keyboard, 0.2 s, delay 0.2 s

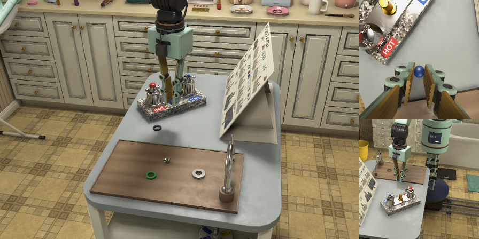R -42 642 1081, -1 100 -2, 85 0 -53, 19. Base. Camera 765, -1 56 83, 100 3 0

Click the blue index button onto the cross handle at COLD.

> d14 r12 w44 x19
